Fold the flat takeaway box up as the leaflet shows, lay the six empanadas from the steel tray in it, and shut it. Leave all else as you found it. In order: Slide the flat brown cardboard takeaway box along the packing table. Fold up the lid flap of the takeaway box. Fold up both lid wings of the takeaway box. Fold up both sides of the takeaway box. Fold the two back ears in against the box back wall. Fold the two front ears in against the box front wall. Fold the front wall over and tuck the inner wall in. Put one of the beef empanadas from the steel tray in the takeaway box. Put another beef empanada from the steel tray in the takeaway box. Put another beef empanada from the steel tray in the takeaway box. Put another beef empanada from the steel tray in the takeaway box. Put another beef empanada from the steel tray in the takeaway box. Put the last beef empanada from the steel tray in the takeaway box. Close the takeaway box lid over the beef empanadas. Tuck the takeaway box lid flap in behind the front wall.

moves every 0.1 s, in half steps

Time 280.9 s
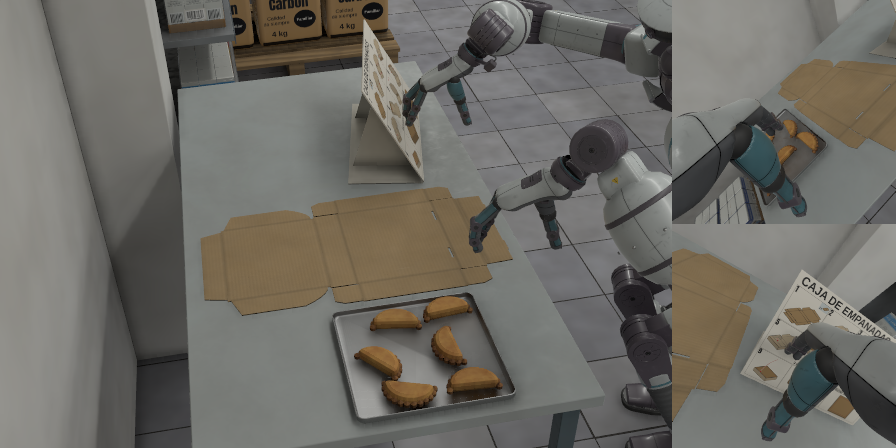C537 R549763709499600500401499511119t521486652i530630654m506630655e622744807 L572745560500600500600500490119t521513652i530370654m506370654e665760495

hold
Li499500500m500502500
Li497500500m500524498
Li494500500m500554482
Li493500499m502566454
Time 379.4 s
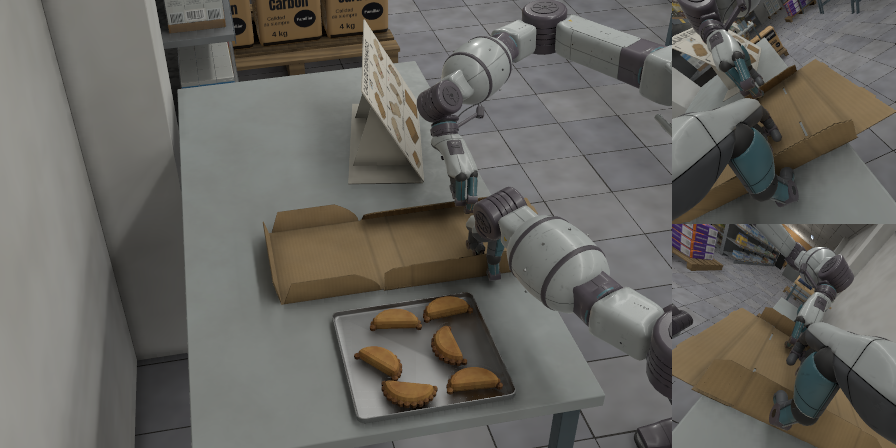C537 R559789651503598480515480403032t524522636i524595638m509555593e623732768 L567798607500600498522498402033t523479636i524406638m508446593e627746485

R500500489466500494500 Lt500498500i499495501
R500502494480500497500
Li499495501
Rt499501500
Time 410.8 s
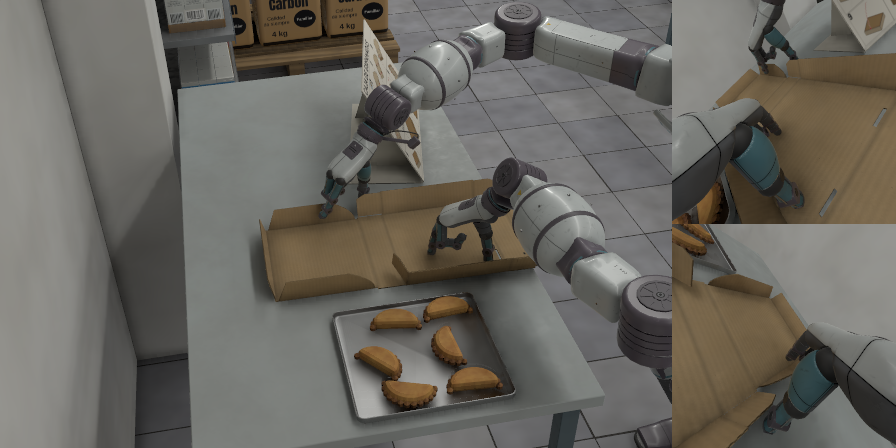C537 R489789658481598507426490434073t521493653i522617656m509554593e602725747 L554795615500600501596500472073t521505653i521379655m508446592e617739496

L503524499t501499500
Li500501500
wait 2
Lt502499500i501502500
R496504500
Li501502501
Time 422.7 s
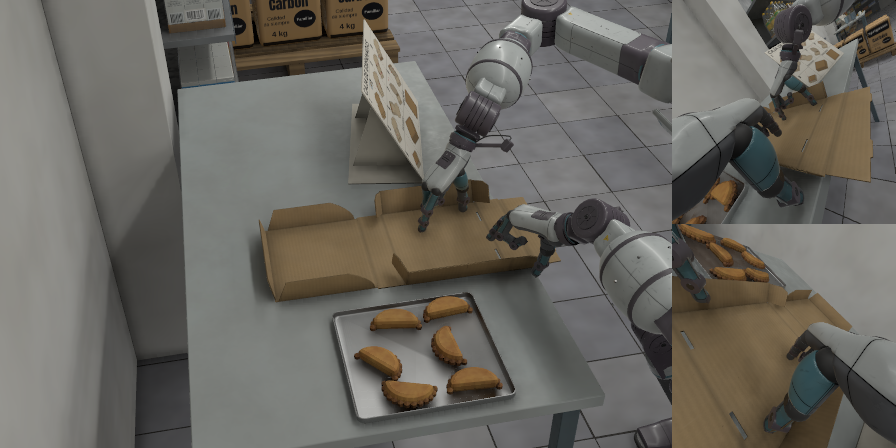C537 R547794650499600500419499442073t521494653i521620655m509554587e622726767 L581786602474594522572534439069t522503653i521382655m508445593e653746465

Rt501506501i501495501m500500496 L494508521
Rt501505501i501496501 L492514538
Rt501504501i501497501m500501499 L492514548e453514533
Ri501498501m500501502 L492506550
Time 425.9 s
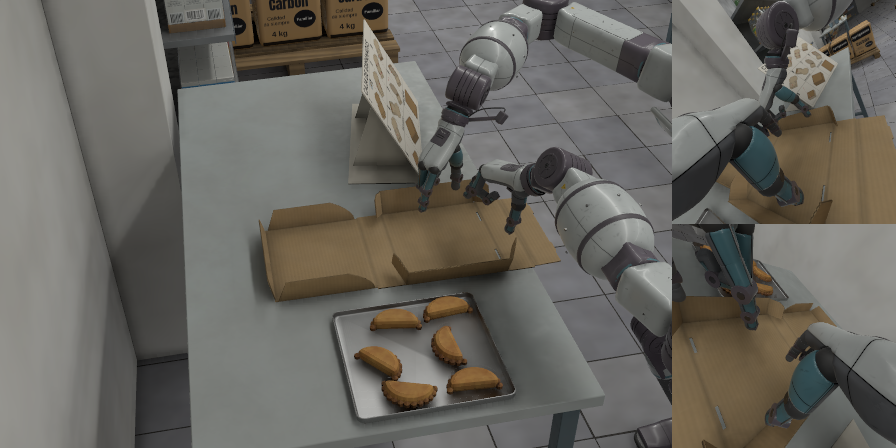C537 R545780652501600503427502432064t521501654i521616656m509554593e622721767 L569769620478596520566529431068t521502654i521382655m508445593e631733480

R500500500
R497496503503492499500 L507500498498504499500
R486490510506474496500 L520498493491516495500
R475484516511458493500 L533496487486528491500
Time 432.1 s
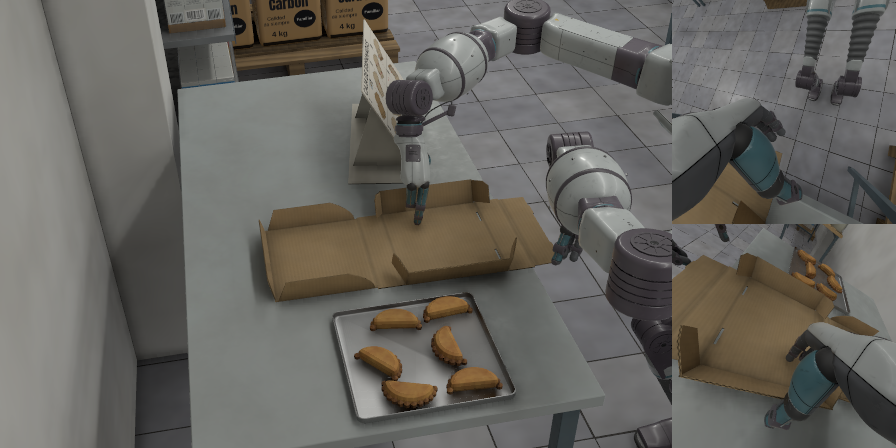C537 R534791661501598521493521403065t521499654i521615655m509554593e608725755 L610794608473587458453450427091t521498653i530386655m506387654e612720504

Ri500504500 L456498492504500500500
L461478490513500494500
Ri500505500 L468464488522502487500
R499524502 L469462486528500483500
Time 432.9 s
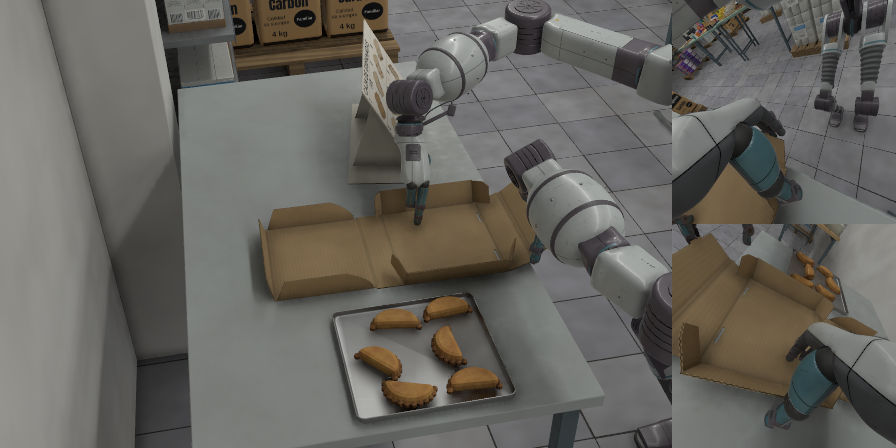C537 R534791661501598519492519402065t521499654i521615655m509554593e609726756 L598783605493599490446488417092t521498653i530386655m507384654e623730488

Ri501507499 L460482487533498480500m498504500
Ri501507499 L458484486533498480500
Ri501507499 L457488484533498480500m498504501
Ri501507499 L453490482535498481500
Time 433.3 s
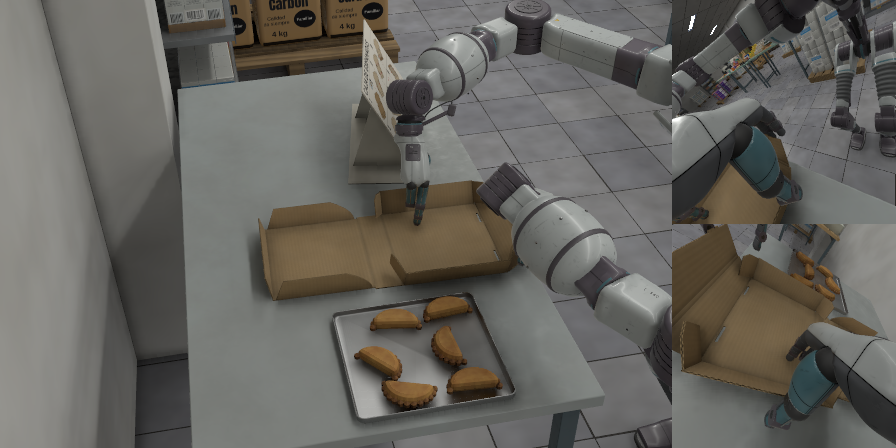C537 R534791662501598519492519402066t521499654i521617655m509554593e609726756 L590779603507599514446515417091t521498653i530386655m505386655e628740483

R502524501511504498500 L451494482536498484500e519550488
R504524500511512498500 L458502482535498486500m500502500
R509524499510520497500 L468508483534498485500
R511524500510526497500e505488504 L475514486534500485500
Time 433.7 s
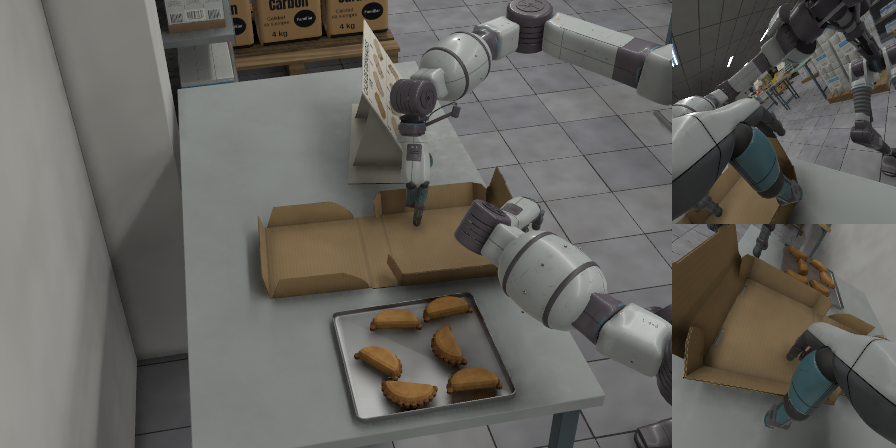C537 R535791661504598519482520404067t521499654i521618655m509554593e610725757 L584779600517591538450541424091t521498653i530386655m505387655e632751482

R513524499510530497500 L477514493529500485500
R514524497510532497500 L480510503521498491500
R514524497510534497500i501504499 L480506514511496493500m500501499
R515524495508536497500 L481502521505494498500
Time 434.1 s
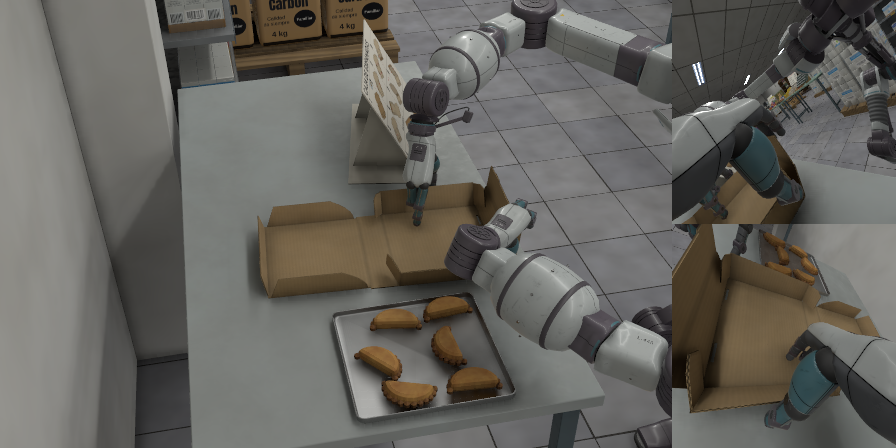C537 R538791660508598518460520410066t521499654i522618655m509554593e613724760 L581780602522584550453554430091t522498653i530386655m506388654e633759483

R515524495508538497500 L480502524501492498500
R514524497508534495500 L480500524500490500500m500499500e492494503
R512524496508530495500e494490493 L480500524500486500500
R508524495508528495500e491488490 L479500522500482500500t498500500
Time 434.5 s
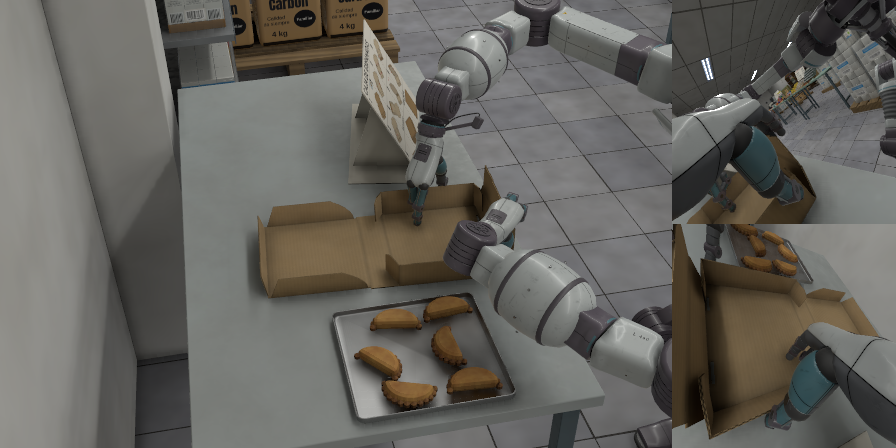C537 R541791658512598515441519422067t520499653i522618654m509554593e615723762 L577779606518584551459554426092t524499653i530386655m506387654e631759484

R506524496508524495500e492490493 L480500518500484500500t497499500
Ri499504499 Lt495498500
R502524501t502500500 Lt493496500
L493504506m499500500
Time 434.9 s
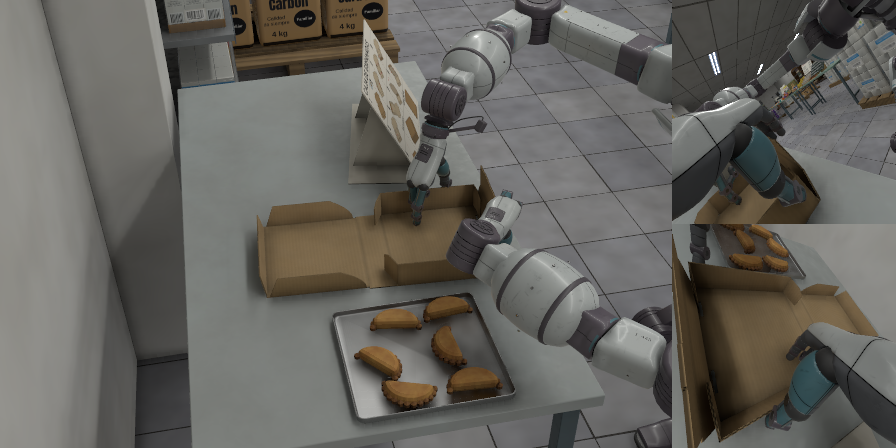C537 R541791658513598514435520427067t520498653i521618654m509554593e616722762 L576779608515584552464553424095t526501653i530386655m506387654e632759484

Lt492494501
R499524502508504495500 L490504503502496501500t491494501
R497524497507508494500t503501500 L479504494502488501500t490493501m499499501
R497524492507508494500i501503500 L470506489500478500500t494495500m499501500
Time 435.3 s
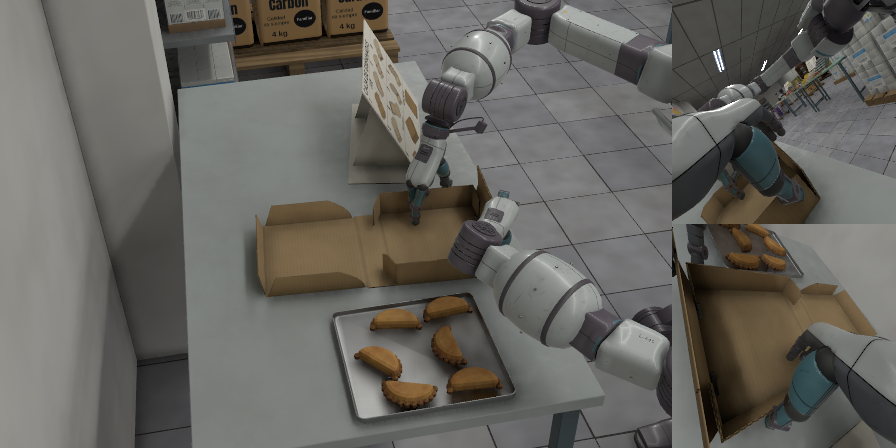C537 R541791657513598514432519429067t521498653i521617654m509554593e616721762 L574779607511584553468553422094t522499654i530386655m506385655e633759483

R497524492507508492500 L469506492497472501500t497493500i500503500m500503500
R498524495 L475506499493470502500t500495500e522476476
L480508503487468501500t500496500e517462477
Rt502502500i501507499 L482510508483468500500t500496500i500502500m499504500e510452480
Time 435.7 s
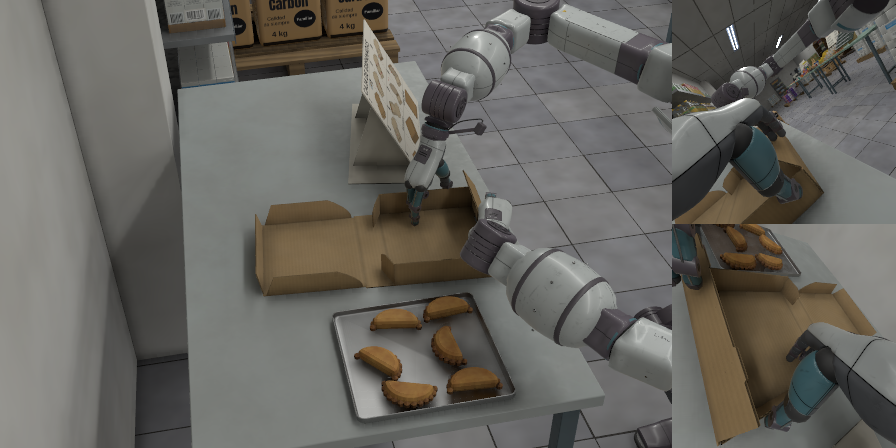C537 R541791656514598514431520431066t521498653i520615655m509554593e615721761 L569780607500588548486547413088t522496654i530389655m508387654e637754478

Ri502508499 L482514513477468498500t500495500m498504500
L482516513473472498500i500502500m498504500
L482518514469476497500i500502500m498504500
Rt502500501i503509499 L483518511472482496500t499497500i500501500m498503501
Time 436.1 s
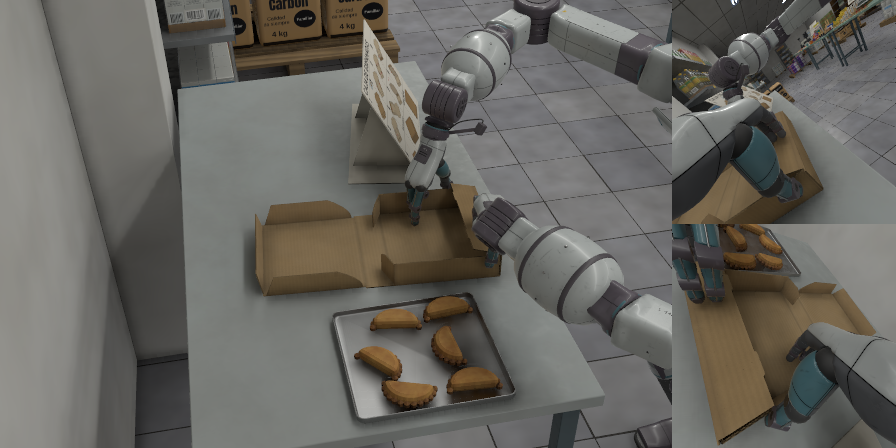C537 R541791656514598514431520431065t522499653i520615655m509554593e615721761 L567782608495595530503530405085t523496653i529391655m507390654e635742477

L487514506482490497500t498498500i500499500m499502501
Ri503509499 Lt498498500
R501524498507500494500 L494510500t498499500i500498500
Ri503509499 Lm499500500
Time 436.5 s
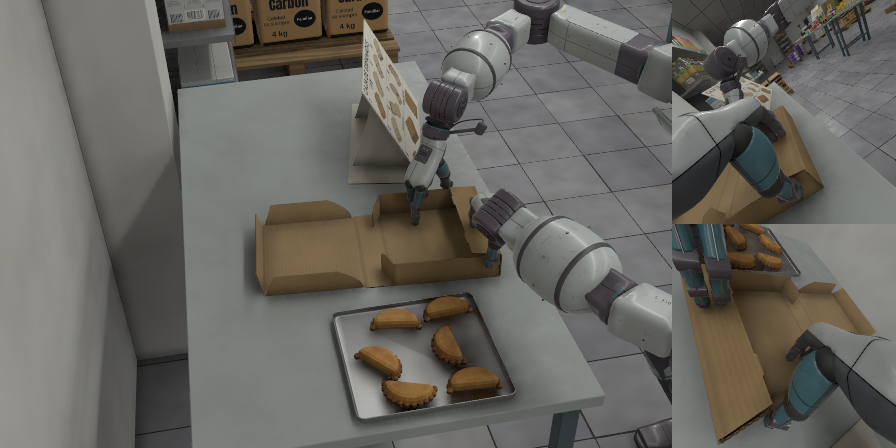C537 R541791657514598514430520431066t522498653i521616655m509554593e615721761 L566782609494596526505526404086t523496653i529390655m507390654e633737479

hold
Ri503510498
L493506497489498496500i500499500
Rt501501500 L492500493475496493500t499499500e474442524
L491496495468492490500e470422529
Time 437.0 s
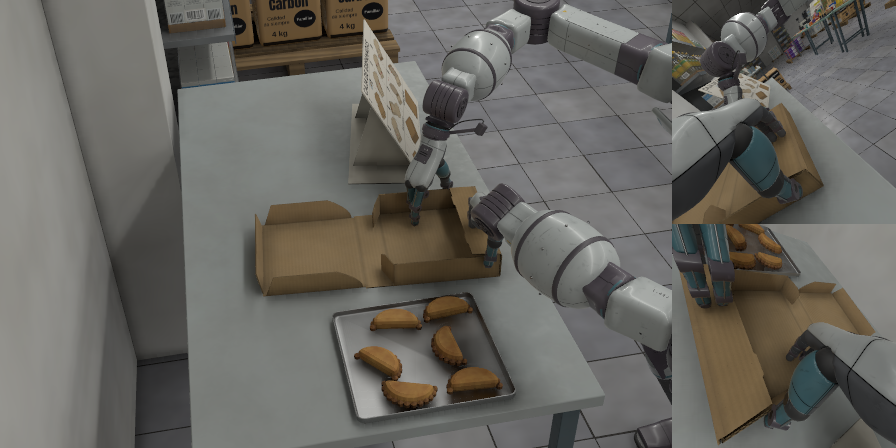C537 R541791657514598514430520431066t522498653i521616655m509554593e615721761 L566782608496598519507519402088t522496653i530389655m506387654e631732480

Ri503510498 L495494496466486489500i500499500m499501501
L498498499469478490500t499498500
R499524497 L500498504473472492500t500494500i500502500m499503500
Rt500501500i502510499 L503500508478468491500t500488500i500507500m500506500
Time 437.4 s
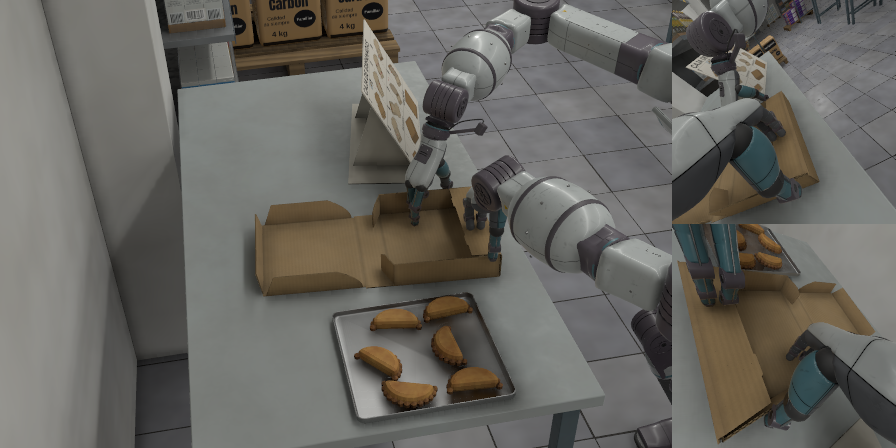C537 R541791657514598514430520431066t522499653i522617654m509554593e615721761 L566779608501600499521499402087t521494653i530388655m506386654e626718486

Rt500501500e487502489 L503502510482466491500t501479500i500513500m500509500e487438527
L503506508486464492500t501479499i500515500m500511500
L505508508489464496500t499509500i500498500m500501501
Rt500499500 L506510507491462496500t499517500i500493500
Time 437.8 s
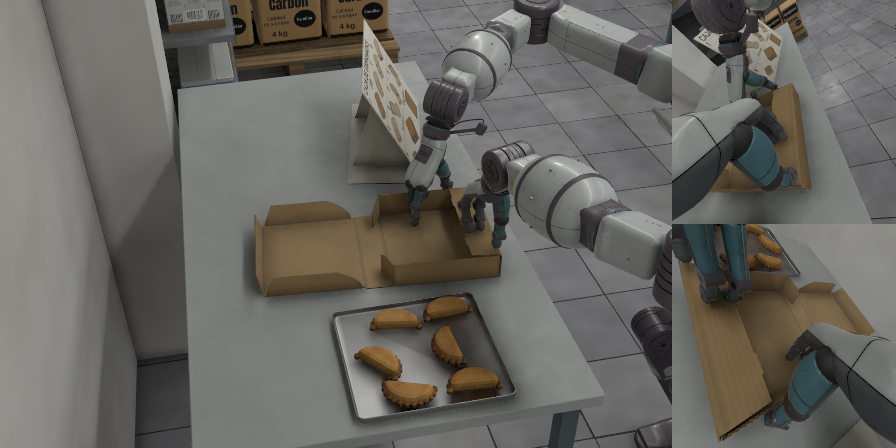C537 R541791657513598514430519431066t522500653i522618655m509554593e615721761 L568778610507599491544489411058t522476653i530400655m506395654e625707490

L505512508494462498500i500488500m499495501
Rt499499500 L503514508497462497500i500490499e499466513
L503514510499462497500i500489499m499497500
L503516510498462499500i500491499m500497500
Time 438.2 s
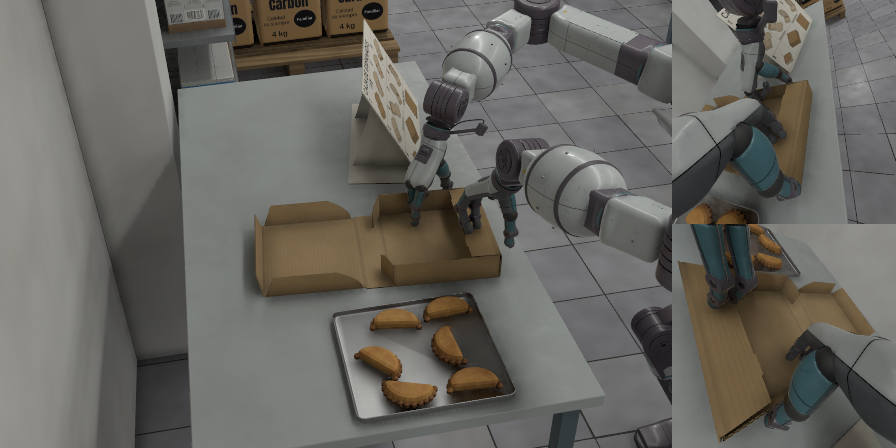C537 R541791656513598514430519431067t521499653i522617655m509554593e615721761 L570778612510599493566488426080t521493653i530392654m506392655e625700492

Ri501509497 L503516510499462502500t500499500i500495500m500498500
L503520508500464506500m500499500
L502522505500468511500m500499500
L500524504502470516500t500497500i499504500m500504500
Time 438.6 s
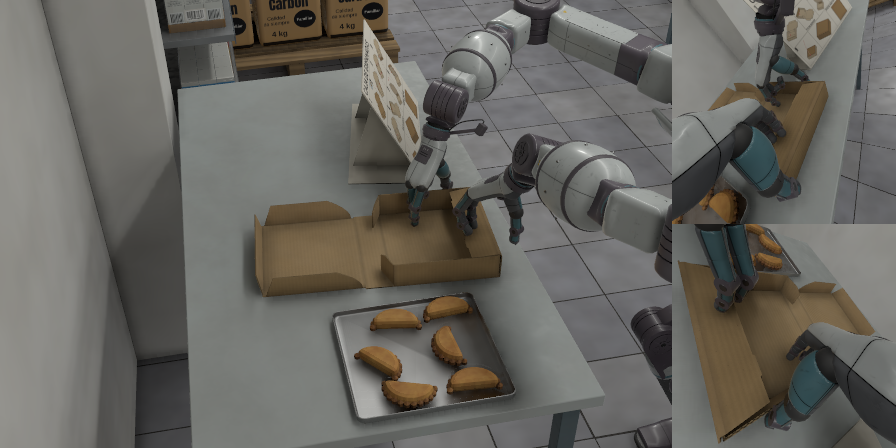C537 R541791656513598514430519431067t521498653i521618654m509554593e615721761 L571780614506600497583494445082t521492653i531389654m506391654e625698493

L498528506504470519500t500496500i499504500m500501500e490510505
Ri502508499 L498528506505472521500t501488500i499509501m500504500e486516510
L497526503503472520500t501477498i499516500m500508499e482520514
L496526500502470516500t501477497i499516499m500509499e478524519
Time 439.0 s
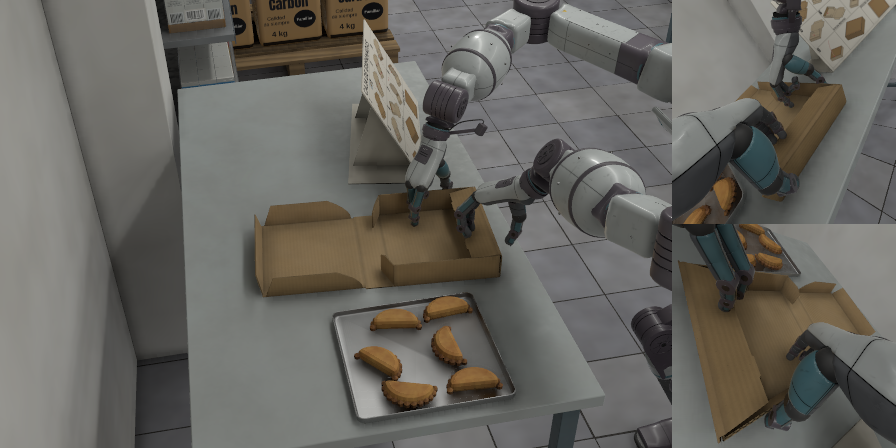C537 R541791656513598514430520431067t521498653i521618654m509554593e615721761 L570782616490600502592510463064t522480653i530396655m506395654e623701494

L493522497502468511500t501474495i499522497m500513498
Ri501507499 L493518497502468507500t501485497i500518498m500511499
L491516496501468503500t500492499m500509500
L486522497500472494500t501490498i500512498m500506500
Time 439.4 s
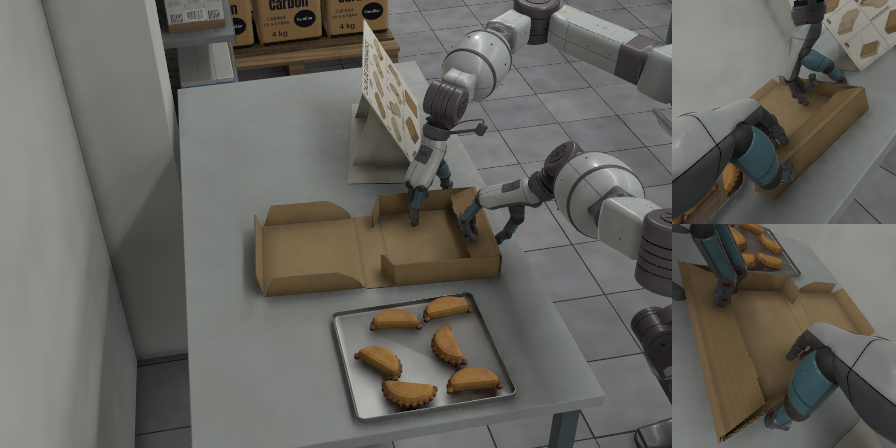C537 R541791656513598514430519431067t521498653i521618654m509554593e615721761 L569784616483598503597517485034t522464651i530411654m506410653e618705498

Ri502507500 L482532495498476484500t501491499i500510499m500505500e476502534
L485540494496484481500i500507499
R497524501i502505500 L491540496498492484500t500492499m500503500
R495526502507494492500i502504499 L499538497498498484500t500489498i500504500m500504500
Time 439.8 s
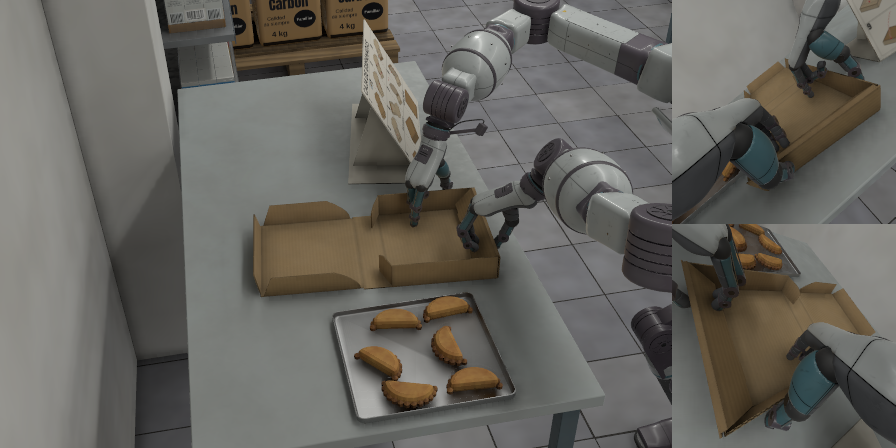C537 R541791656513598514430519431068t521498653i521620655m509554593e615721761 L569789615492600501600508497027t523463651i530418653m506415653e615706503

R490528503507490492500 L501534498499502480500t500488497i500505500
R490530505507488492500i502504499 L503532499499502480500t500488497i500507499m500504500
R492530505507490492500i502504499 L503528499499502480500t500489497i500509498m500504499
R493530506507492492500 L502522501499502487500t500489497i499509498m500504499
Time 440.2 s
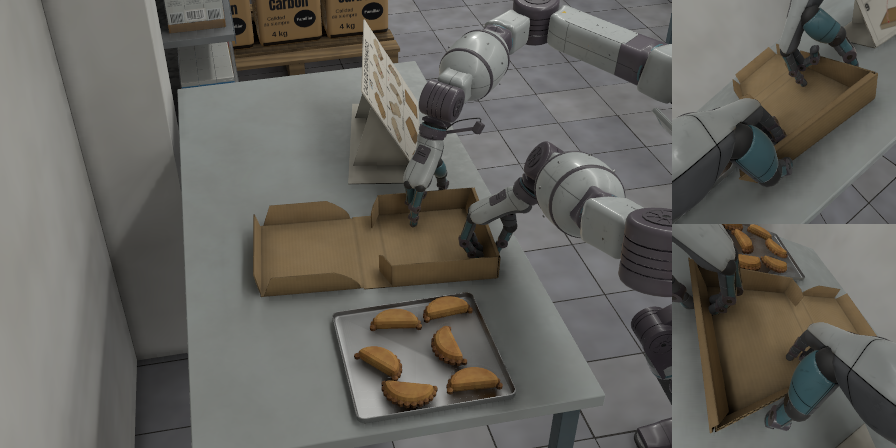C537 R539791657512598515435519426067t521499653i522617655m509554593e614721760 L570793615505600500600495496015t522455650i530422653m506419653e614708503

R494530504 L502514501t501490498i499508499m500504500
Lt501490497i500509498m500503500e499496502
L503512499t501489497i500511498m500503500
Ri500506499 L503512499498500499500t501487496i500513496m500504499
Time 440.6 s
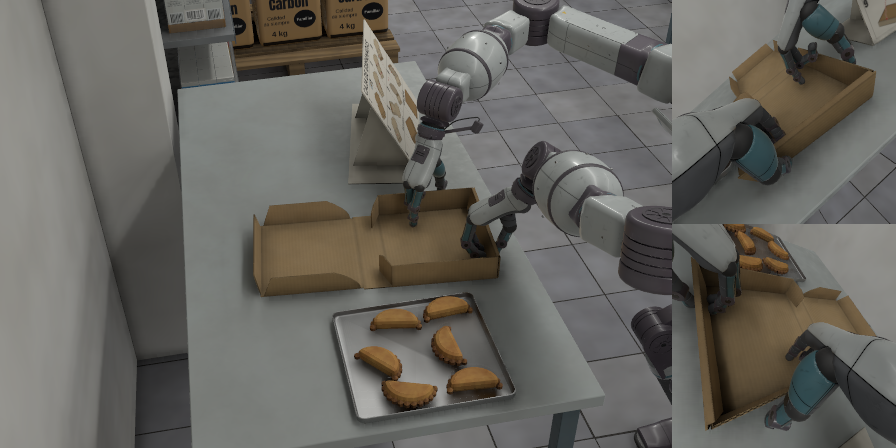C537 R539791657511598514437518425066t521499653i523616655m509554593e614722761 L571793615506600500600494495011t522453650i530421653m506423653e614707503

Lt501487496i500514496
Lt501486495i500516495m500505498
Ri499507499 Lt502485495
L500512500t502485495i499516496m501505499
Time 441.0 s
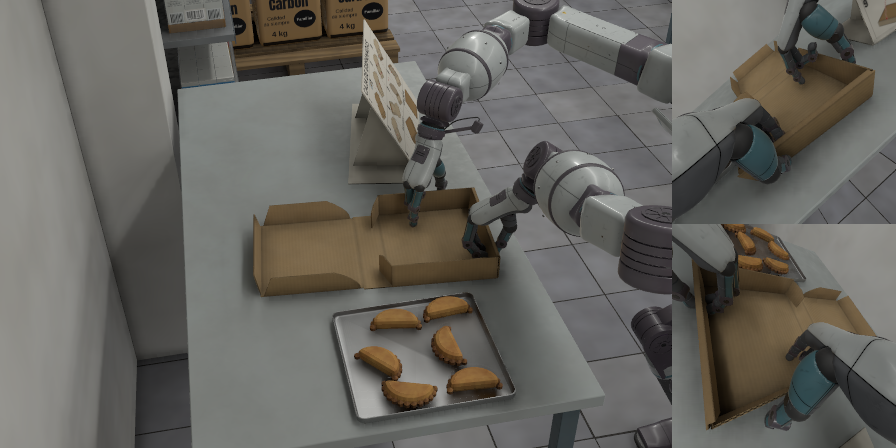C537 R539791657511598514437518425066t521499653i522616655m509554593e614722761 L571793615506600500600494496006t522451650i530424653m506425652e614707504

Lt502484494
Lt502483494i499516495m500504499
L498512499t503482493i500517494m500505498
Lt503481492i500518493m500506498
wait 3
Ri499508498 L498510499500500500500
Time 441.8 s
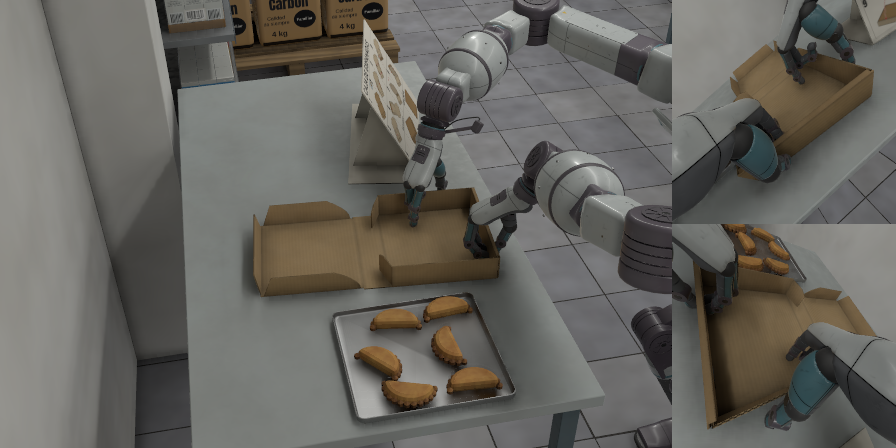C537 R539791657511598514437518425067t521499653i522617655m509554593e614722761 L571793615506600500600494496004t522450650i529425653m506427652e614707504

L501510498
L501508498500500500500
R497530503510502491500 L500508500499502502500
L500506500
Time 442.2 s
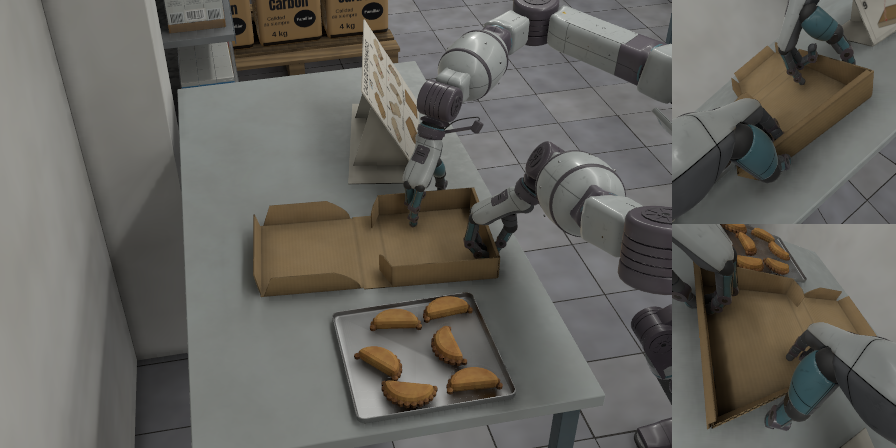C537 R539791657512598514437518424067t521499653i521617655m509554593e614722761 L571793615503600500600497496004t522450650i529425653m506427652e614708503

L498506499500500500500
L498504499499500502500
hold
L498504499501500503500
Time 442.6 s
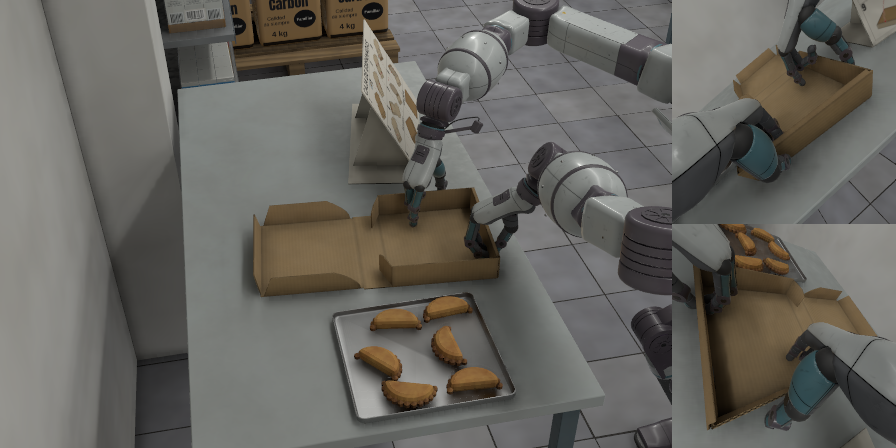C537 R539791657512598514437518424066t521499653i521616655m509554593e614722760 L571793615501600500600499496004t522450650i529425653m506427653e614708503

L498502499
Ri499509499 L498502499499500502500
L498500499499502502500
R498530506
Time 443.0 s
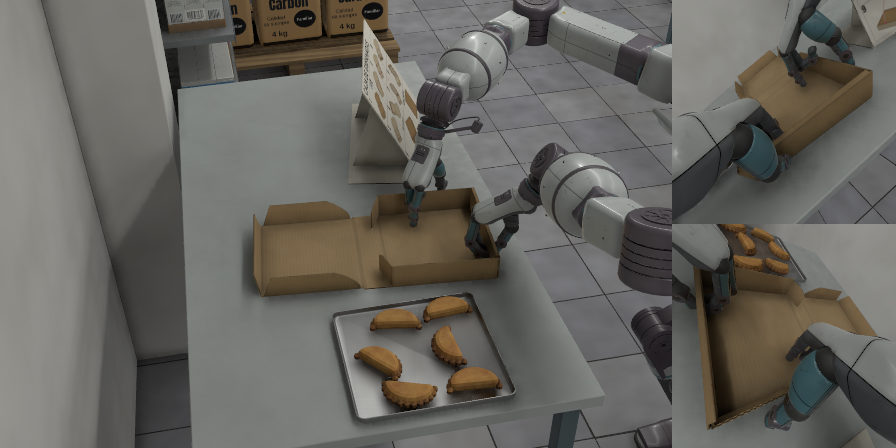C537 R539791657512598514437518424066t521499653i521616655m509554593e614722761 L572793615499600500600501496004t522450650i529425653m506427653e615708503

Ri499510497
Lt503481493i500520493m500507497
Li500519494
L498502499501500498500t501491497i500509497m500503499
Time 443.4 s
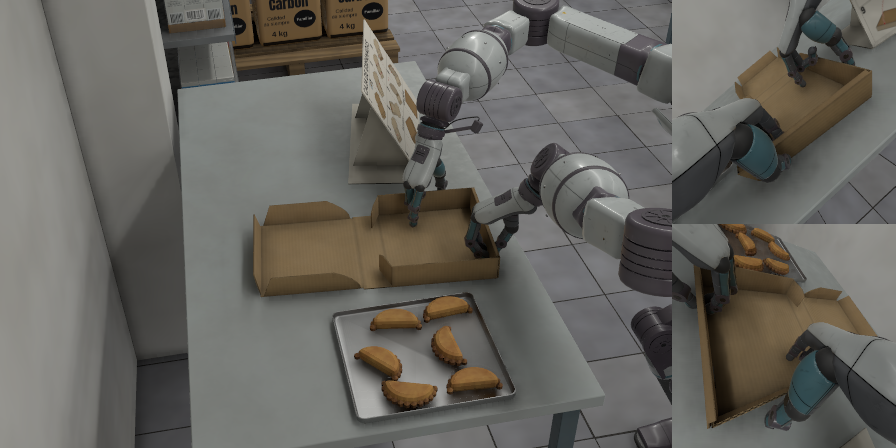C537 R539791657512598514437518424067t521498653i521617654m509554593e614722761 L571793615499600500600501495004t522450650i530425654m506427653e615708503

L498504499500500496500t500500499i499500499m501500500
L496506500500500494500t500501499i499499499m500499500
L496508500500500494500
L494510498500500494500t500501500i500500499m500499500
